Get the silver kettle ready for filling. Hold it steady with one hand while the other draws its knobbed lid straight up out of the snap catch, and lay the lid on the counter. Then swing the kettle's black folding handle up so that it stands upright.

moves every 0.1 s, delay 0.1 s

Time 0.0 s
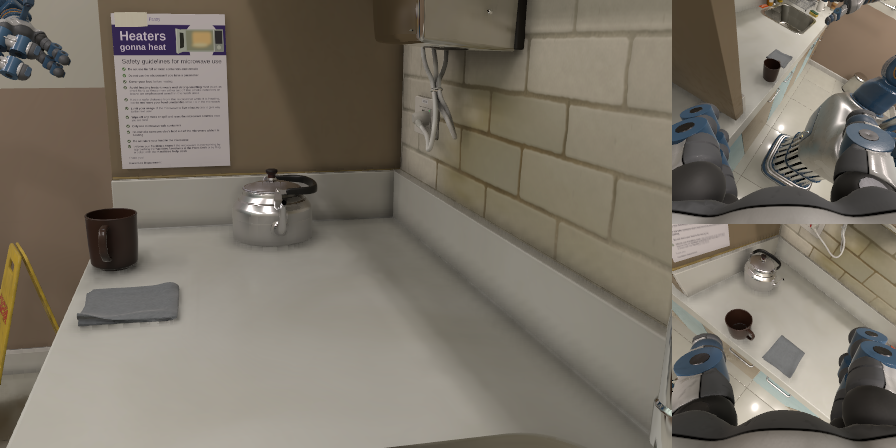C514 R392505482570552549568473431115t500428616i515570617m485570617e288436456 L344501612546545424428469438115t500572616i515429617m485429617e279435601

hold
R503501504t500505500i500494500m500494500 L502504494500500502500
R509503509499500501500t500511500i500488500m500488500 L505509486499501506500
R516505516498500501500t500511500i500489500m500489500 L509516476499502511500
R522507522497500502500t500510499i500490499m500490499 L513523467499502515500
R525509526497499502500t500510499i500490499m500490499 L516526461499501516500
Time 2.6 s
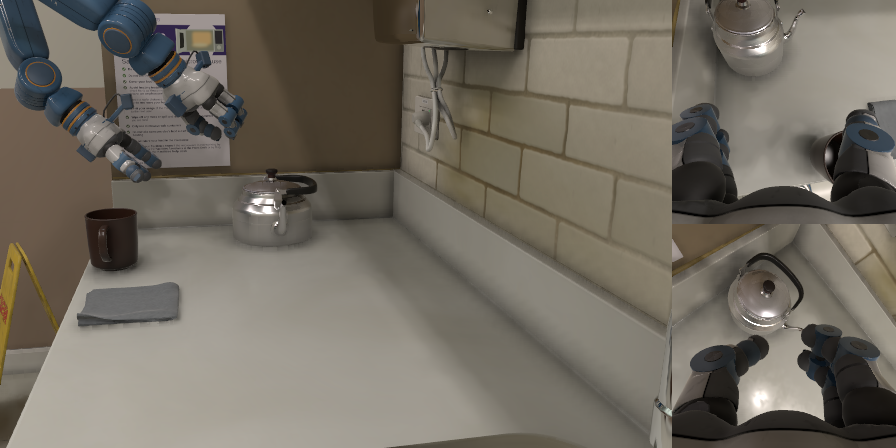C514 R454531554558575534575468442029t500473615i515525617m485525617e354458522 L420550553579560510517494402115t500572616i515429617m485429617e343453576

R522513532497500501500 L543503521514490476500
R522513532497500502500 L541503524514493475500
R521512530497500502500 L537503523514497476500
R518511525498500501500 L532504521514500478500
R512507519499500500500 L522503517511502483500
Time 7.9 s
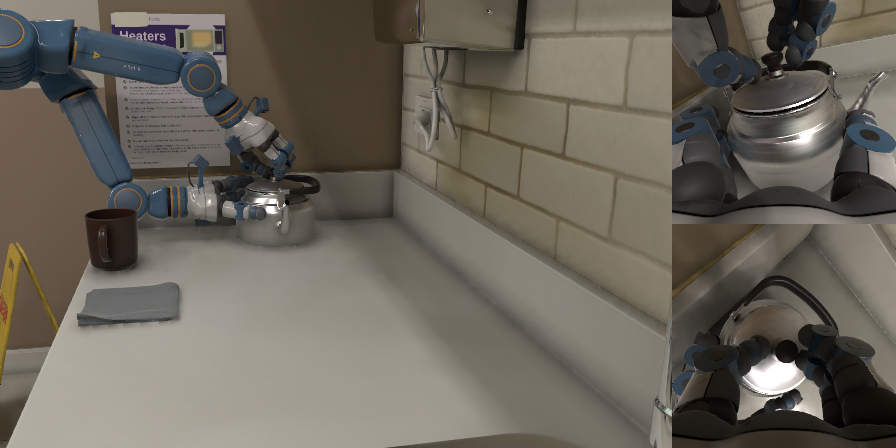C514 R471552575553580528574473438025t500475616i515522617m485523617e370498532 L460567570596503528527512405115t500571616i515429617m484430617e367501568

R502499501501501498500t500505500i500495500m500495500 Lt500499500
R504500500502501497500 Lt500501500m500502501
Rt500505500i500495500m500495500
Rt500505500i500495500m500499500
R500500500t500503498i500498498m500497498 Lt500499500m500501501
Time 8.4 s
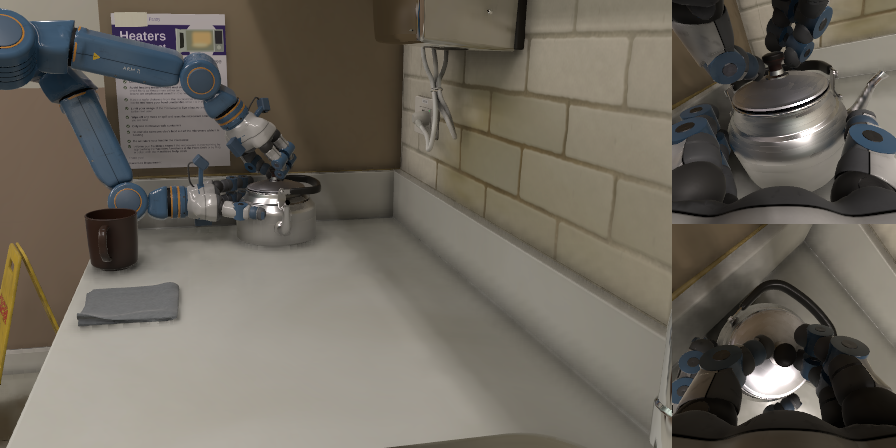C514 R472552575555578529573472437016t500480616i515518618m485519618e370498532 L460567570596503528527512405115t500572615i515429617m484431618e367501568

Rt500506496i500495497m500494497 L500500500t500499500
Rt500509494i500494496m500491495 L500501500
Rt500508495
R499497500t500508496i500496498m501490496 Lm500501500
R499493500
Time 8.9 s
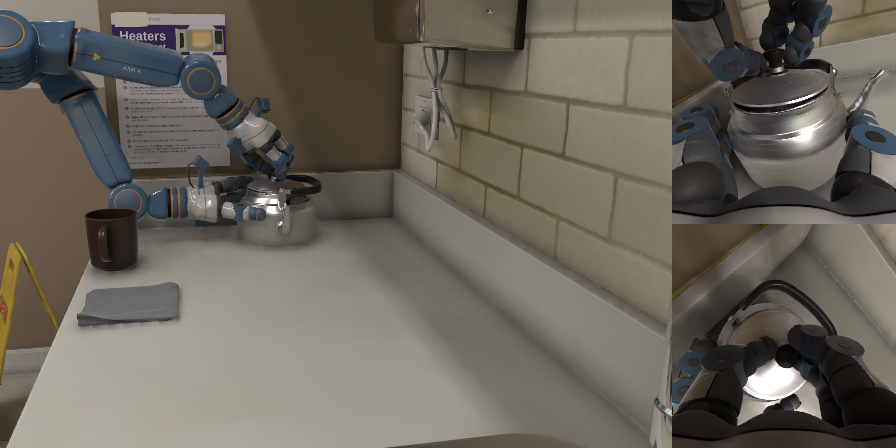C514 R472552575555578529573472437010t500483614i515511614m484519617e370498532 L460568570596503528527512405115t500572615i515429617m485430618e367501568

R499490500m502490495
R500487500m503489495 Lm499500500
R500483500 Lt500499500
R500480500 Lt500498501
R499480500 L499498500t500496501
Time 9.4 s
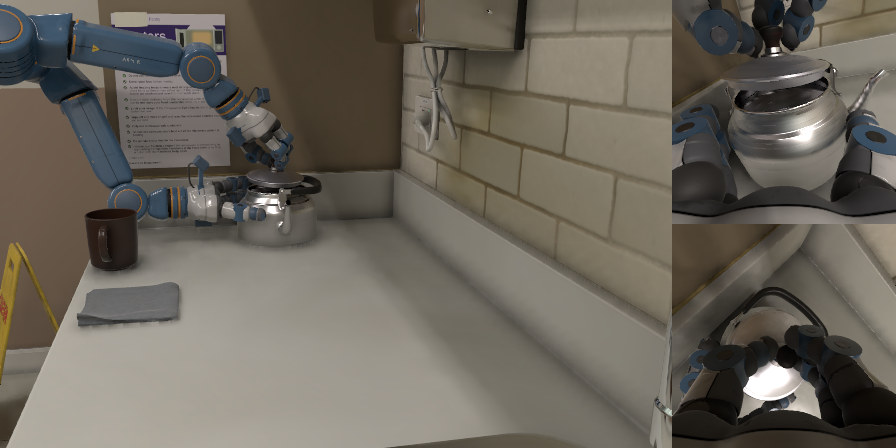C514 R472545575555578529573472437008t500483614i515510613m483519618e370495531 L460568570596503528527512405115t500571615i515429617m485430617e367501568

R499483500 L499497500t500495502
R499490500 Lt500494503
R500496500 L500499500t500494503m501500500
Ri500499500m504488494 Lt500493503
Lt500493503
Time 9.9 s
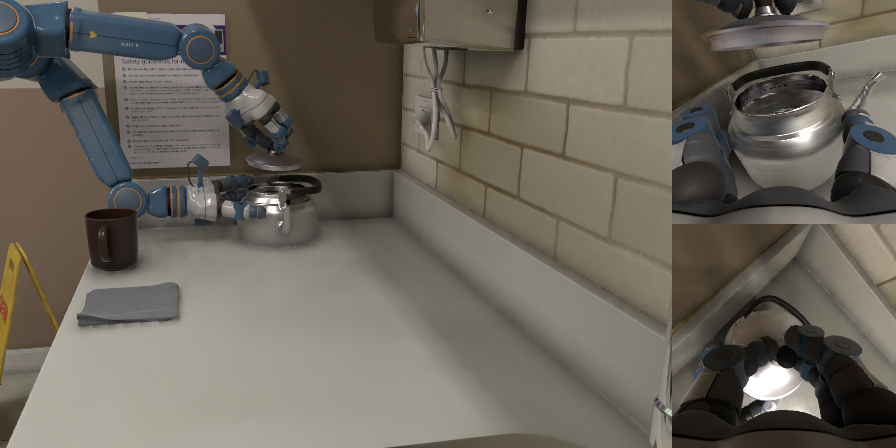C514 R472539575555578529573472437008t500483614i515510613m483519618e370494530 L460567570596503527527512404115t500567617i515429617m485430618e367500568

R499500500
hold
Lt500497501
Lt500498500
Lt500499500m499500500
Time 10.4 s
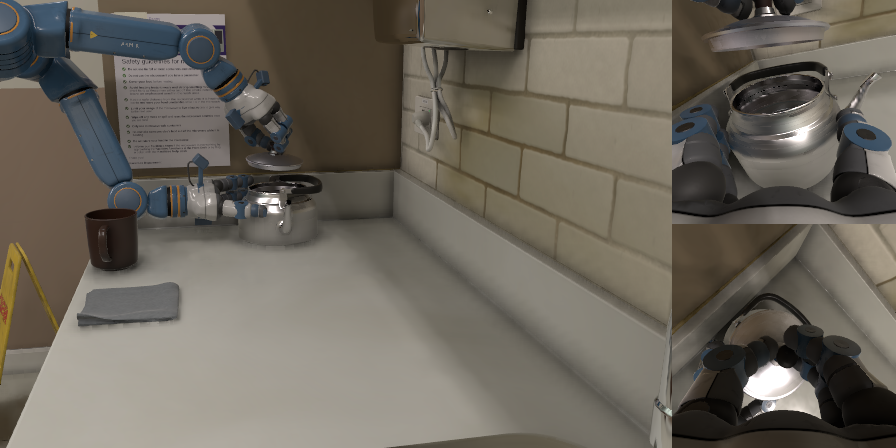C514 R472539575555578529573472437008t500483614i515509614m483519618e370494531 L460567570596503527527512404111t500563619i515429617m485430617e367500568

hold
R500500494 L498498500t500498501
R499500483500500499500e492483503 L494494499e498491496
R498499470500499498500e490472501 L490490497
R497500458499499498500 L487487495t500505498
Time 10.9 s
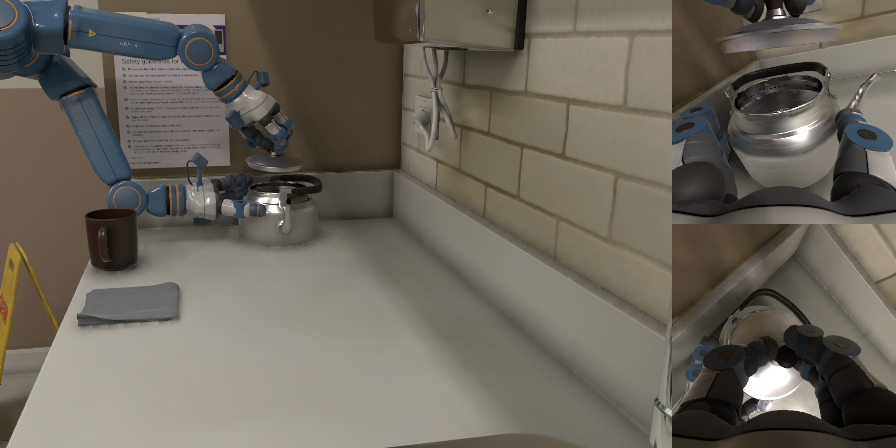C514 R472540570556577529572471437008t500483614i515509614m483519618e367487531 L458566570596504528527512404110t500562619i515429617m484429617e366497567

R498501451499499498500t499506497m505488493 L484487494t500509497
R498502448499498498500 L479487493t500509496
R497503447499498497500 L475487492
R497506448498499497500 L473486492500500501500
R497514453498499498500 L473486491499500503500t500502499
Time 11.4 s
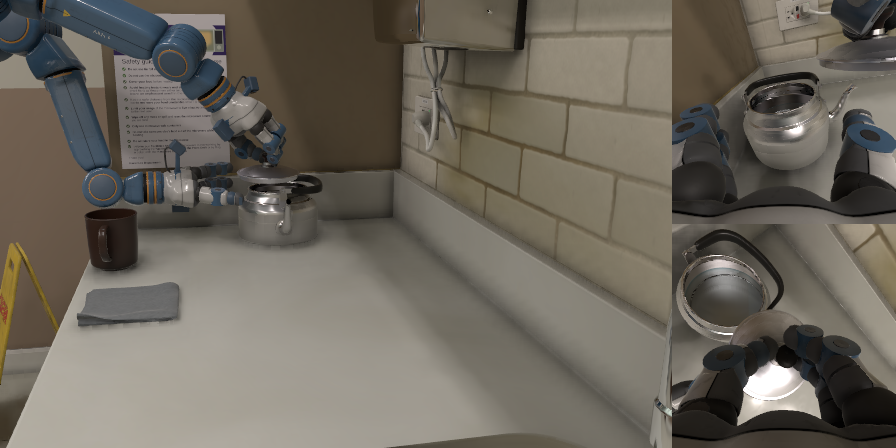C514 R470541543559575530573467440008t500483615i515509613m484519617e367471517 L447559567596504528527512404115t500570616i515429617m484429617e363486566

R498527460499499499500 L473486490499500505500
R499538468499499499500e516507469 L474488490498500506500
R499543476499499498500e518514470 L475488489498500508500
R499542485e517518473 L477490490498500508500
R499535492e515519478 L480491492498500507500
